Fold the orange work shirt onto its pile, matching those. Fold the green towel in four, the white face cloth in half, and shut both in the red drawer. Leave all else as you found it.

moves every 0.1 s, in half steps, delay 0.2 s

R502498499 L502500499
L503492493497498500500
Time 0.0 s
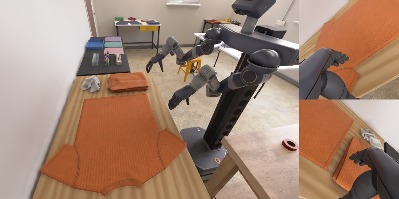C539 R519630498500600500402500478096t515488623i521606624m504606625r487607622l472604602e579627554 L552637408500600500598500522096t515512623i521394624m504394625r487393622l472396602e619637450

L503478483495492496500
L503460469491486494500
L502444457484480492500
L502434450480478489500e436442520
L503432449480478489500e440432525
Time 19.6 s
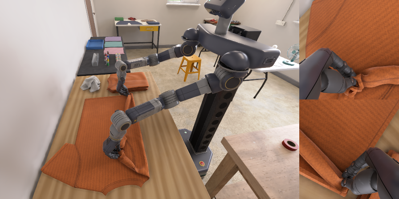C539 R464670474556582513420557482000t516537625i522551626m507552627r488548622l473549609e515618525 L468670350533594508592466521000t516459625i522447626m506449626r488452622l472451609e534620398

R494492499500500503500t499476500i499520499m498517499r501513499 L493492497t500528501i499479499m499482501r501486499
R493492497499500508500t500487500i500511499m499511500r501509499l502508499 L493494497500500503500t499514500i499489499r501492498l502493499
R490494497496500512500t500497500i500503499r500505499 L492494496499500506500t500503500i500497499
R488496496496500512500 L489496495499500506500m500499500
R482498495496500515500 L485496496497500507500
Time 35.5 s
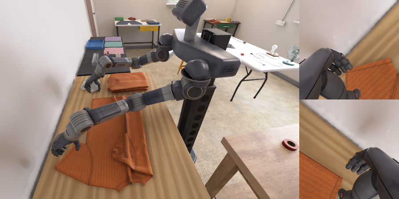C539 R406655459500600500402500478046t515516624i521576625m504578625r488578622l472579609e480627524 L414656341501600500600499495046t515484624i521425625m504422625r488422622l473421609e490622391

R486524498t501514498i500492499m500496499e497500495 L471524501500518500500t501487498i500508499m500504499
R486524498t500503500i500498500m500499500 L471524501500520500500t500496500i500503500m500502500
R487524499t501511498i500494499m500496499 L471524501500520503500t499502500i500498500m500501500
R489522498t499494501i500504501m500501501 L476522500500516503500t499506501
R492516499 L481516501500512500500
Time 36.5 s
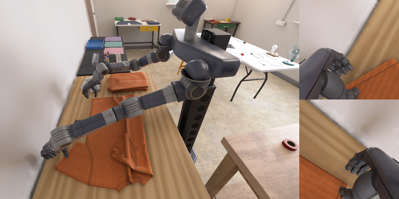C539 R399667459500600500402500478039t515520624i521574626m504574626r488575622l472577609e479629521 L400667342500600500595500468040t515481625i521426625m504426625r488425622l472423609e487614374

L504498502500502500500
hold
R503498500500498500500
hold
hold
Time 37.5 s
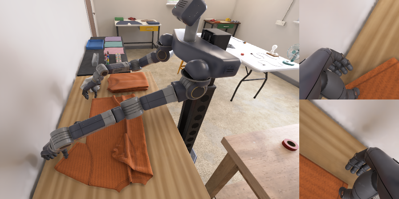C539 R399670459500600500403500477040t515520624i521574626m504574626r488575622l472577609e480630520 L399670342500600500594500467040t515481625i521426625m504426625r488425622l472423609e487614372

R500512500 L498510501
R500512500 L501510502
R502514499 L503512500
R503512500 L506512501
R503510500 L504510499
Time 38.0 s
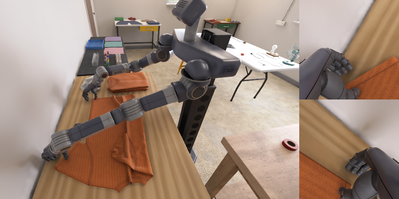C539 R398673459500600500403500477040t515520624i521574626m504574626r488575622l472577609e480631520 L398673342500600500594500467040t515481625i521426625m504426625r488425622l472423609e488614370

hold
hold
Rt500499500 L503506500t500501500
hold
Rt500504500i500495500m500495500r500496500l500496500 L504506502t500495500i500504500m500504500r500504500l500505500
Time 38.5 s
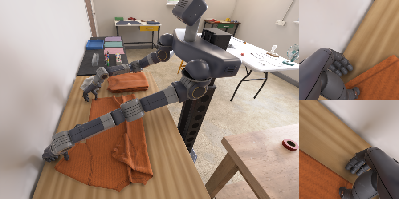C539 R398674459500600500403500477039t515520624i521574626m504574626r488575622l472577609e481632519 L399674342500600500594500467039t515480624i521426625m504426625r488425622l472423609e488614368

Ri500494500m500494500r500495500l500495500 Li500505500m500505500r500505500
Ri500494500m500494500r500495500l500495500 Lm500505500r500505500l500505500
Rt500505500i500494500m500494500r500495500l500495500 Lt500495500i500505500m500505500r500505500l500505500
Ri500494500m500494500r500495500l500495500 Lt500495500i500505500m500505500r500505500l500505500
Rt501505500i500494500m500494500r500495500l500495500 Lt500495500i500505500m500505500r500505500l500505500
Rt501505500i500494500m500494500r500495500l500495500 Lt500494500i500505500m500505500r500505500l500505500
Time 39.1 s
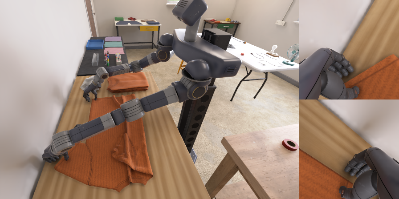C539 R398674459500600500403500477029t514523624i521566626m504566626r488568622l472570609e480632519 L399674342500600500594499467030t515477625i521432625m504433625r488432622l472430609e488614368

Rt501506500i500494500m500494500r500495500l500495500 Lt500494500i500505500m500505500r500505500l500505500
Rt500506500i500494500m500494500r500495500l500495500 Lt500493500i500505500m500505500r500505500l500505500
Rt500506500i500493500m500494500r500495500l500495500 Lt500493499i500505500m500505500r500505500l500505500
Rt500507500i500493500m500494500r500495500l500495500 Lt500492499i500505500m500505500r500505500l500505500
Rt500507499i500493499m500494499r500495500l500494500 Lt500493499i500505500m500505500r500505500l500505500
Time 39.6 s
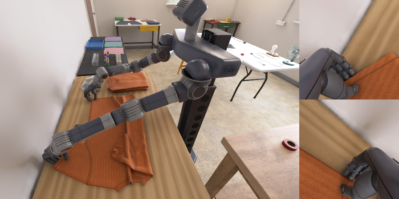C539 R398674459500600500403500477014t515528625i521557626m504557626r488561622l472562609e480632519 L399674342500600500594499467017t515472625i521440625m504441625r488439622l472438609e488614368

Rt500508499i500493498m500494499r500495500l501494500 Lt500494500i500505500m500505500r500505500l501505500
Rt501507499m500494499r500495500l501494500 Lt500494500i500506500m500506500r500506500l501505500
Rt501503500i500498500m500498500r500494500l500494500 Lt501499500i500506500m500506500r500506500l500505500
Rt502517495i499492497m500496498r500493500l500495500 Li500507498m500506499r500506500l500505500
Rt504532486i497483492m501491495 Lt501488497i499506498m501503498l500505500
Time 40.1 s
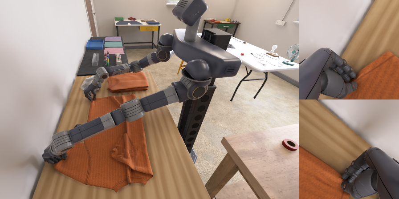C539 R398674459500600500403500477001t514533625i522549625m504550626r488554622l472554609e480632519 L399674342500600500594500467004t514466625i521447626m504447626r488447622l473445609e488614368

Rt506543477i497478488m501487493 Lt503472490i498511495m501506496
Ri496478488 Lt506459480i498518491m501509495
Rm501487493 Lt507458476i498522488m501510494
Rt506542477 Li499524488
Rm500486492 Lt507461477
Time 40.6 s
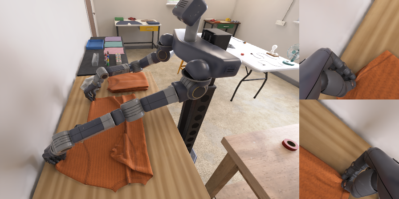C539 R398674459500600500403500477000t515535625i521548625m506549626r488547622l472549609e480632519 L399675342500600500594500467000t513461624i520449626m503453624r488452622l472451609e488614368

Rt506543476 Lt507463479m502510495
hold
hold
Lt506464478
Lt506463478i496523488m499513494
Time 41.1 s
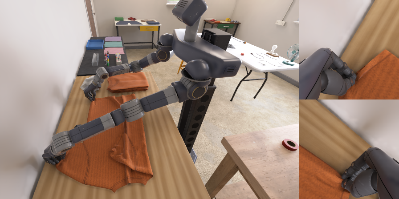C539 R398674459500600500403500477000t515535625i522549625m504549626r488547622l472549609e481632519 L398675342500600500594500467000t515457623i522451625m506451625r488452622l472452609e488614368

Lm499513493
hold
Ri496476487 Lt507465479i496522488m501514493
Li496522488
hold
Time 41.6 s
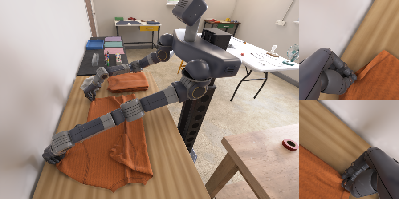C539 R398674459500600500403500477000t515535625i522549625m504549626r488547622l472549609e481632519 L398674342500600500594500467000t513454622i522453625m504451626r488453622l472452609e488614368

hold
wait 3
R503502500 L505502504501500502500
R500498500 L504498502
R497492500500502503500 L501492502502498503500
R496486498 L500486500503496505500
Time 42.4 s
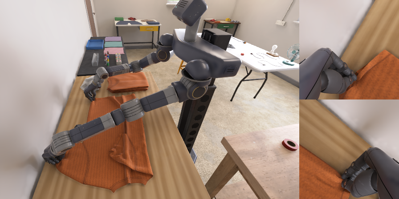C539 R398674459500600500403500477000t515535625i522549625m504549626r488547622l472549609e481632519 L398674342499600500594501467000t513452622i522453625m505452626r488453622l472452609e488615369

R493486497497500507500 L496488498504494512500
R489490498497498510500e497494502 L493490497504494517500
R487494499499500508500 L490494497504494517500m501514492
R484496499499500506500 L488496496504496512500
R484496494499500506500 L488498496502496510500r500501500
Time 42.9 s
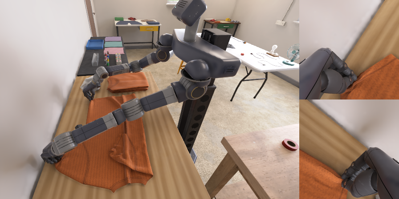C539 R396672458495600499403495478000t515535625i522549625m504548626r488547622l472549609e480631520 L396672342491600503595509471000t513452622i522453625m505451626r488453622l472452609e488617373

R485498496499500506500 L489496495502496510500t502506503i499496501m501498499r500497500l500496500
R485498496499500506500 L489498498502496510500
R484498499499500506500 L489496498501498509500l500496500
R483496497499500506500 L489498495503498508500t504487495i499511496m501505497
R483498497498500504500 L489498495503496508500t504485493i499512495
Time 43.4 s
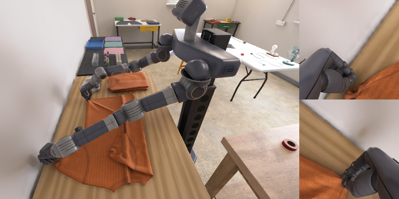C539 R390672457490599498403490478000t515535625i522549625m504548626r488547622l472549609e479631518 L392672341480598505595521475000t513453623i521448626m504449626r488450622l472448609e489618372

R486498498498500504500 L490498497502498506500t502493496i499509497m500504498
R492498499 L494498499502498506500t501500499i499504499m500502499
R494500499 L497498500501498504500t501504500i500501499m499500499
R497500500501500502500 L500500503500500503500t501504501
R500498500 Lt501503500
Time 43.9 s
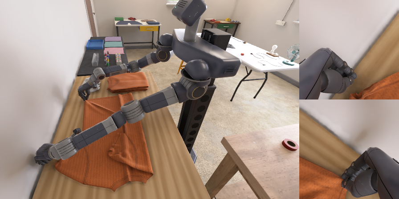C539 R386671457487599497403487478000t515535625i522549625m504548626r488547622l472549609e478630517 L388671339474596506594526478000t513452622i522449626m504449626r488450622l472447609e489616369

Lt501500500
Lt501499499
hold
hold
Lt501499500m501501500
hold
Lt501499500i501497501
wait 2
L507492503499500498500t501502500i501496501m500499500r500497500l500498500
L507486503499500496500t500513501i502487502m499490501r499488501l499489501
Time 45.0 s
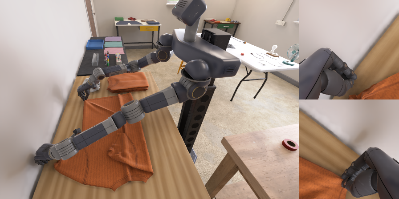C539 R386671457486599497403486478000t515535625i522549625m504548626r488547622l472549609e477630516 L387672340473596506594527478000t512457622i523451625m504449626r488450622l472447609e489616368

L508480504500502493500t500524501i501477502m499482501r499477501l499480501
L511474502499502491500t501524501i502474501m500482500r500483500l500481500
L517476503498502490500i499482499m501486499r501491499l501487499
L522482504495502486500t501506500i498491498m501492499r501494499l501493499
L526490506496502483500i498498498
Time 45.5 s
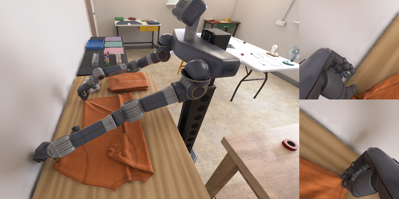C539 R386671457486599497403486478000t515535625i522549625m504548626r488547622l472549609e477630516 L389668340478597506595523477030t513477624i524432628m503433627r487430623l471429610e488615370

L526496506496502483500t501500500i499500499e495490506
L528500505496502483500
L526500506497502485500t501499501
L524500503496500488500i499501500
L520500503499500491500
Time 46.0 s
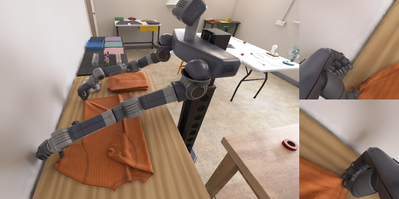C539 R386671457486599497403486478000t515535625i522549625m504548626r488547622l472549609e477630516 L396666341494600501596506474044t514483624i522424626m504425626r488424622l472422609e487614374

L515502504499500496500
L511500502500500497500
L506498501499500498500
hold
hold
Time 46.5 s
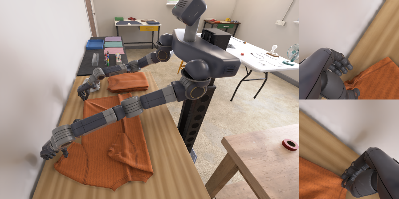C539 R386671457486599497403486478000t515535625i522549625m504548626r488547622l472549609e477630516 L400667342500600500597500474042t515482624i521424626m504425626r488424622l472422609e487615376

hold
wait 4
L503510500
L503522500
L504526499
L503522500
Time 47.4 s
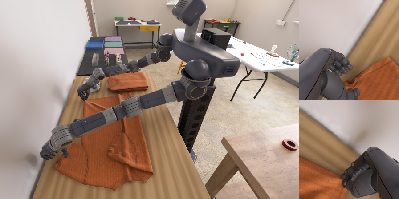C539 R386671457486599497403486478000t515535625i522549625m504548626r488547622l472549609e477630516 L399667342500600500597500474042t515482624i521424626m504425626r488424622l472422609e487615376

L503518500
L504516502
L504512499
L504510499
hold
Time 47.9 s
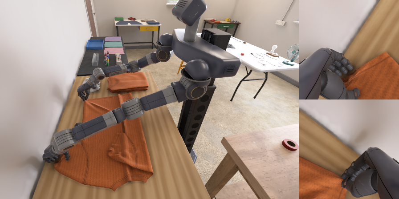C539 R386671457486599497403486478000t515535625i522549625m504548626r488547622l472549609e477630516 L399674342500600500597500474042t515482624i521424626m504425626r488424622l472422609e488617374

hold
hold
Lt500496500i500505500m500505500r500505500l500504500
Lt500495500i500506500l500505500
Li500506500m500506500r500505500l500505500
Lt500495500i500506500m500506500r500506500l500505500
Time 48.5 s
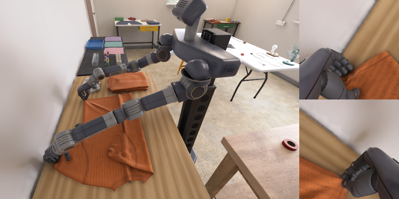C539 R386671457486599497403486478000t515535625i522549625m504548626r488547622l472549609e477630516 L400674341500600500597500474041t515482624i521425626m504426626r488425622l472423609e488617373

Lt500495500i500506500m500506500r500506500l500505500
Lt500495500i500506500m500506500r500506500l500505500
Lt500494500i500506500m500506500r500506500l500505500
Lt500494500i500506500m500506500r500506500l500505500
Lt500493500i500507500m500506500r500506500l500506500
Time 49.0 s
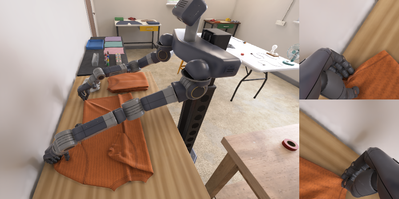C539 R386671457486599497403486478000t515535625i522549625m504548626r488547622l472549609e477630516 L400674341500600500597500474026t515477625i521436626m504436626r488436622l472432609e488617373

Lt500493500i500507500m500506500r500506500l500506500
Lt500492499i500507499m500506499r500506500l501506500
Lt501492499i500507499m500506499r500506500l501506500
Lt501492499i500506499m500506499r500506500l500506500
Li500505499m500505500r500506499l500505500
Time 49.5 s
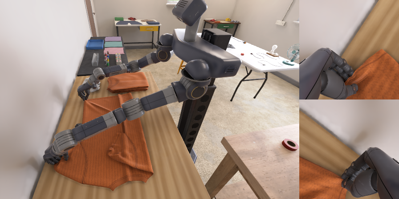C539 R386671457486599497403486478000t515535625i522549625m504548626r488547622l472549609e477630516 L400674341500600500597500474011t514471625i521446626m504445626r488444622l472440609e488617373

Lt500494500i500504499m500505500r500505499l500506500
Lt501493498m501501499l500505500
Lt502484495i499508497m501503498
Lt503476491i498512495m501506497
Lt503475491i498513495
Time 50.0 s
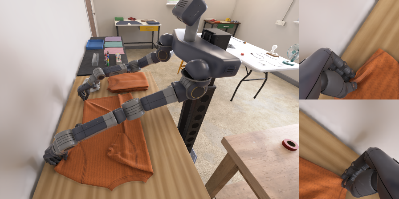C539 R386671457486599497403486478000t515535625i522549625m504548626r488547622l472549609e477630516 L400674341500600500597500474001t515466625i522450625m504450625r488453621l472450610e488617373

Lm500507497
hold
hold
Li498514494
hold
Lt503475491m501507497
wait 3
Lt503475490
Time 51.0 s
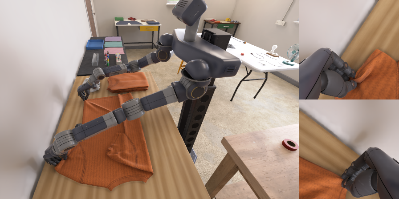C539 R386671457486599497403486478000t515535625i522549625m504548626r488547622l472549609e477630516 L400674341500600500597500474000t515464625i525451625m503452626r488453621l472451609e488617373

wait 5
L502502503
L501498502501502502500
L500492500502502503500
L497486500503500508500
L493486497502498513500
L492490496504498517500
L489494495504498517500
L488496494503496515500
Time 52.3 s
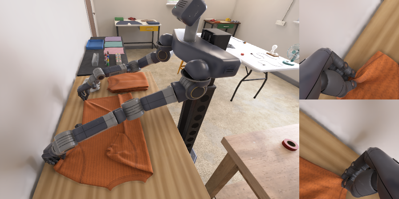C539 R386671457486599497403486478000t515535625i522549625m504548626r488547622l472549609e477630516 L398672341494600501596506474000t515464625i525451625m503452626r488453621l472451609e488618374

L487498495504498512500
L487496495502498510500
L487496495502498510500
L488498496502498510500
L489498495501498509500
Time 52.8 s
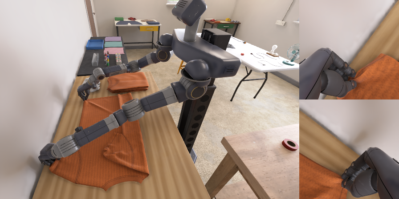C539 R386671457486599497403486478000t515535625i522549625m504548626r488547622l472549609e477630516 L393671339481598505595520477000t515464625i525451625m503452626r488453621l472451609e489618372

L492498496502500506500
L495498496501500504500
hold
hold
L503496500
